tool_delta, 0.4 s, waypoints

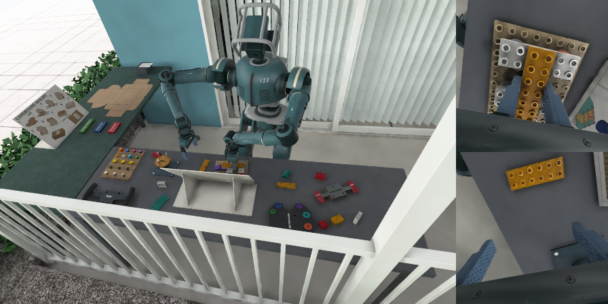R -352 1038 1058, 0 100 0, -33 0 -94, 110. L -103 1092 967, -2 100 0, -11 0 -99, 31. Base. Camera 1129, -9 71 70, 99 13 0

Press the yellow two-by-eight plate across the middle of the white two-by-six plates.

R500500499 L501500500500501500515 B500500500
